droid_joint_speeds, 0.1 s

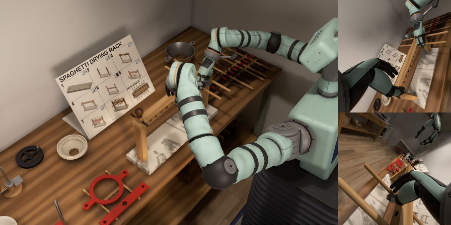R joints 86 28 -48 85 118 -84 4, 483 91 247, -1 11 -99, 0 99 11, 15, tips 13 29 104, 19 57 106, 4 56 107. L joints 79 104 -39 109 140 -89 31, 440 332 386, 0 0 -100, -87 50 0, 35, tips 12 -16 105, 18 -63 105, 4 -63 105. Torso joints 223. Base. Camera -125 1042 1250, 44 -54 -72, -77 -64 1

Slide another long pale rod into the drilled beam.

[0.00, 0.00, 0.00, 0.00, 0.00, 0.00, 0.00, 0.78, -0.001, -0.010, 0.000, 0.000, 0.000, 0.000, 0.000, -0.010, -0.009, 0.00, 0.00, 0.00, 0.00, 0.00, 0.00, 0.00, 0.57, 0.000, 0.000, 0.000, 0.000, 0.000, 0.000, 0.000, 0.000, 0.000, 0.000, 0.000, 0.000, 0.00]
